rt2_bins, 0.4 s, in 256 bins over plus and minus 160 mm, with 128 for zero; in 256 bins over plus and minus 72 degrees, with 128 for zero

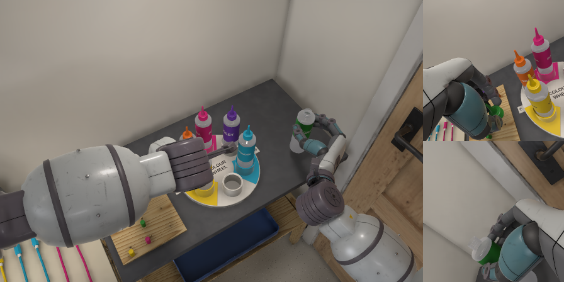R 688 -148 978, 95 22 -20, 22 -97 -1, 40, tips 21 27 153, 34 87 155, 9 87 155. L 582 232 1002, 0 -2 -100, -89 -45 1, 17, tips 21 -39 153, 34 -76 154, 8 -75 153. Base. Camera 129 215 1757, 58 -10 -81, -18 -98 -1

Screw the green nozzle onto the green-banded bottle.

0 87 192 144 128 128 132 202 128 128 128 128 128 128 128 128 128 140 88 164 128 129 170 251 127 131 129 128 126 128 128 127 128 128 128 128
